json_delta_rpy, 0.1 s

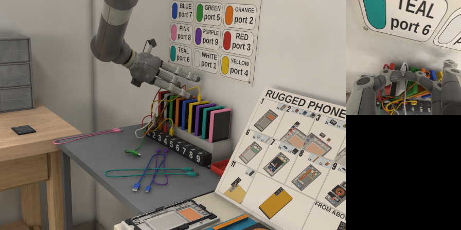R 827 -84 183, 77 -35 -53, -31 -94 17, 4, tips 0 -15 159, 30 107 171, 0 12 160, -30 95 176. Base. Camera -263 -810 473, 80 53 -29, 56 -83 4

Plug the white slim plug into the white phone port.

{"arm": {"position": {"x": -0.2, "y": 0.2, "z": -0.9}, "rotation": {"roll": -0.1, "pitch": 0.1, "yaw": 0.9}, "grip": 0.00, "ring": {"ring_x": 0.0, "ring_y": -1.1, "ring_z": 0.3}}}
